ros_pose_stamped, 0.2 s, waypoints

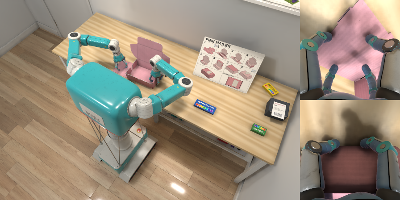R 436 -88 14, 0 1 -100, -78 63 1, 50, tips 0 -33 123, 33 0 123, 0 30 122, -31 0 123. L 397 230 22, 1 -14 -99, 99 11 0, 75, tips 0 44 124, 49 0 124, 0 -44 123, -44 0 123. Base. Camera -380 -684 1322, 41 34 -84, 58 -82 -5
right_pose: {position: {x: 0.4360, y: -0.0882, z: 0.0142}, orientation: {x: -0.432, y: 0.902, z: 0.006, w: 0.005}}
right_gripper: {position: 0.0502}
right_thumb: {thumb_x: 0.0000, thumb_y: -0.0334, thumb_z: 0.1232}
right_index: {index_x: 0.0333, index_y: 0.0000, index_z: 0.1233}
right_middle: {middle_x: 0.0000, middle_y: 0.0302, middle_z: 0.1223}
right_ring: {ring_x: -0.0308, ring_y: 0.0000, ring_z: 0.1226}
left_pose: {position: {x: 0.3974, y: 0.2298, z: 0.0216}, orientation: {x: 0.665, y: 0.744, z: -0.048, w: 0.051}}
left_gripper: {position: 0.0748}
left_thumb: {thumb_x: 0.0000, thumb_y: 0.0441, thumb_z: 0.1236}
left_index: {index_x: 0.0489, index_y: 0.0000, index_z: 0.1242}
left_middle: {middle_x: 0.0000, middle_y: -0.0441, middle_z: 0.1233}
left_ring: {ring_x: -0.0442, ring_y: 0.0000, ring_z: 0.1233}
base: {forward: 0.0000, left: 0.0000, turn_left: 0.000}

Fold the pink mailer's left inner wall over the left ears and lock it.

right_pose: {position: {x: 0.4344, y: -0.0893, z: 0.0025}, orientation: {x: -0.431, y: 0.902, z: 0.000, w: -0.003}}
right_gripper: {position: 0.0640}
right_thumb: {thumb_x: 0.0000, thumb_y: -0.0339, thumb_z: 0.1232}
right_index: {index_x: 0.0340, index_y: 0.0000, index_z: 0.1233}
right_middle: {middle_x: 0.0000, middle_y: 0.0442, middle_z: 0.1253}
right_ring: {ring_x: -0.0398, ring_y: 0.0000, ring_z: 0.1256}
left_pose: {position: {x: 0.3991, y: 0.2263, z: 0.0299}, orientation: {x: 0.665, y: 0.743, z: -0.052, w: 0.055}}
left_gripper: {position: 0.0749}
left_thumb: {thumb_x: 0.0000, thumb_y: 0.0443, thumb_z: 0.1236}
left_index: {index_x: 0.0349, index_y: 0.0000, index_z: 0.1232}
left_middle: {middle_x: 0.0000, middle_y: -0.0439, middle_z: 0.1233}
left_ring: {ring_x: -0.0440, ring_y: 0.0000, ring_z: 0.1233}
base: {forward: 0.0001, left: 0.0000, turn_left: 0.000}
